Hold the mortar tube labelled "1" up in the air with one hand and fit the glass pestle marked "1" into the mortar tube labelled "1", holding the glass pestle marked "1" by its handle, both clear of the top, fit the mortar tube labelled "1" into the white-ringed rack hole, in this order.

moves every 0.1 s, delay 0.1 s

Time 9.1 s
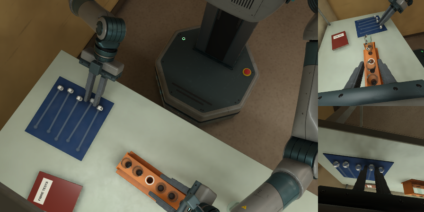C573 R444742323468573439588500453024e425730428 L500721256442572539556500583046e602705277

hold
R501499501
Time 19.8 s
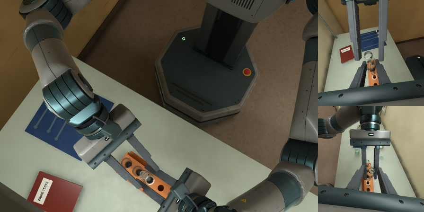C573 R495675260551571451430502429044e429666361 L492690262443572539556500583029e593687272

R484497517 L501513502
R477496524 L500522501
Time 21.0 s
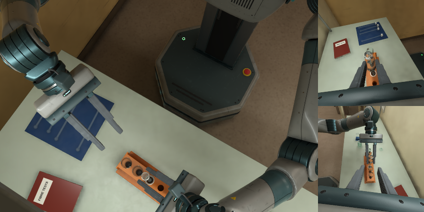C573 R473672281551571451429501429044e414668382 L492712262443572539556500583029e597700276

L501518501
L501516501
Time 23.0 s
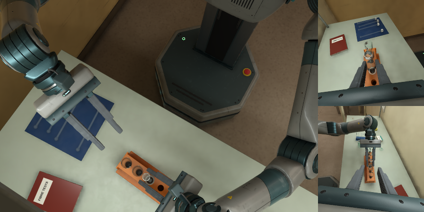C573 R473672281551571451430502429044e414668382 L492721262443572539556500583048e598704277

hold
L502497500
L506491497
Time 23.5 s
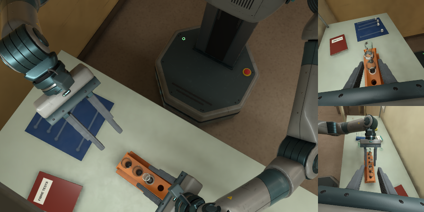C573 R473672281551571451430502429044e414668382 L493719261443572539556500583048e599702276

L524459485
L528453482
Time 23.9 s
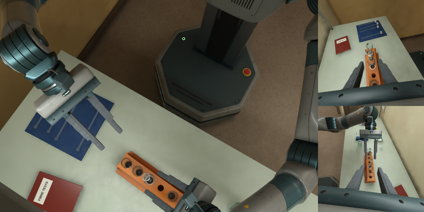C573 R473672281551571451430502429044e414668382 L501706256442572539556500583048e603694273

L519468489
L511481494
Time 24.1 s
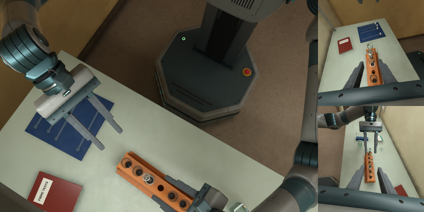C573 R474672281551571451430502429044e414668382 L505699253442572539556500583048e605690272

hold
hold
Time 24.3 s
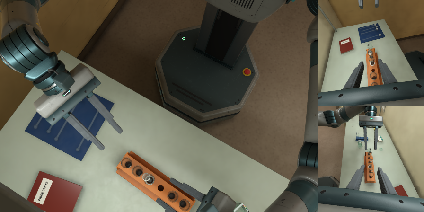C573 R473672281551571451430502429044e414668382 L507696252442572539556500583048e605688271

hold
hold
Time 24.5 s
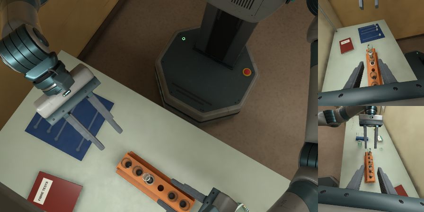C573 R473673281551571451430502429044e414668382 L507696252443572539556500583048e605688271

hold
hold
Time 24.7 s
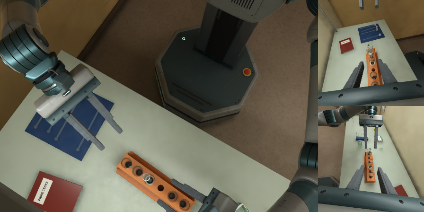C573 R473672281551571451430502429044e414668382 L507696252443572539556500583048e605688271

hold
hold
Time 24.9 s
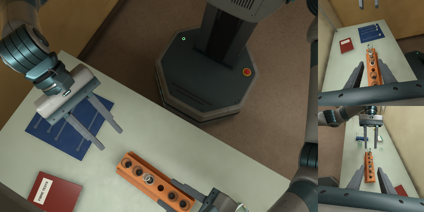C573 R474672281551571451430502429044e414668382 L507696252443572539556500583048e605688271

hold
hold
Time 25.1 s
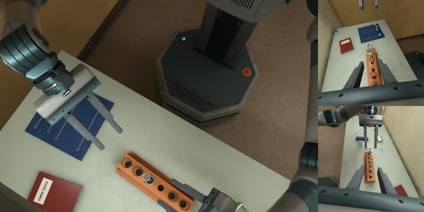C573 R474672281551571451430502429044e414668382 L507696252443572539556500583048e605688271

hold
hold
hold
L501499501
done
